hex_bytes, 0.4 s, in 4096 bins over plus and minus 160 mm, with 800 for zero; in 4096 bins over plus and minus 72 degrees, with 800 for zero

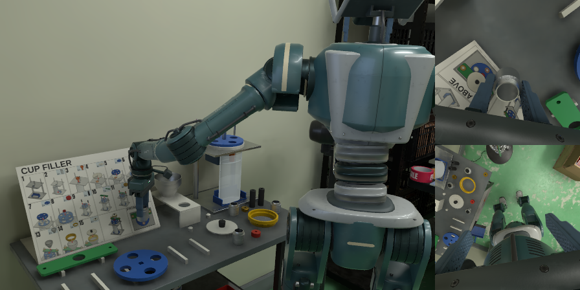R 454 32 1342, 0 100 0, 98 0 -19, 110. L -233 610 1316, -1 100 0, -20 0 -98, 38. Base. Camera 705, 1 27 96, 100 -3 0

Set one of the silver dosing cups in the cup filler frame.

8008008008008008000009923D64E97F88067DCB3D800800800
